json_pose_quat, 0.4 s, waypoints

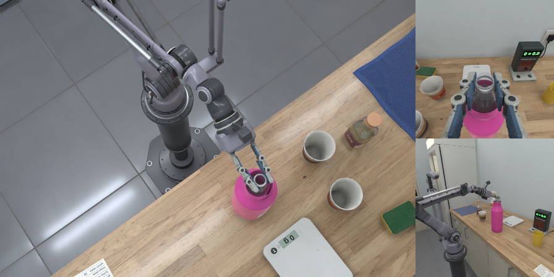R 418 10 1237, 91 -8 -40, -8 -100 1, 27. Camera 525 -207 2341, -23 16 -96, 59 80 -1
{"arm": {"position": [0.418, 0.010, 1.237], "rotation": [0.024, 0.836, -0.032, 0.547], "gripper": 0.027}}

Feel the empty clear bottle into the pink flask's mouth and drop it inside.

{"arm": {"position": [0.418, 0.010, 1.228], "rotation": [0.024, 0.837, -0.032, 0.545], "gripper": 0.050}}
